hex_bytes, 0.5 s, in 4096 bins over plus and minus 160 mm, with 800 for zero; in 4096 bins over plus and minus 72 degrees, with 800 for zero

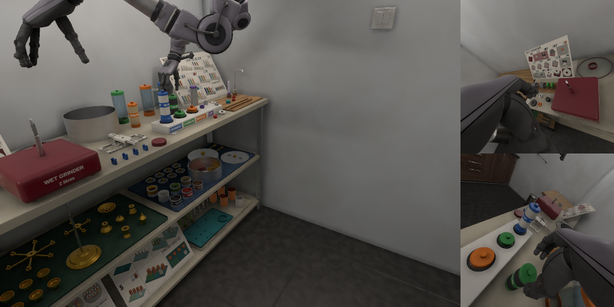R -292 290 1373, 0 100 -1, -46 0 -89, 57, tips 15 11 124, 24 82 125, 5 82 125, -11 40 66, -27 38 59. L -407 68 690, 0 100 0, 98 0 18, 96, tips 15 12 123, 26 -105 124, 5 -106 125, -16 -106 122, -40 -102 103. Base. Camera 1252, -1 42 91, 100 3 0

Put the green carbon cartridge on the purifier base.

8027F88BC8047FB7F9685800800800800800800800800800800800800800800800800800800800800800000800800800800800800800800800800800800800800800800800800
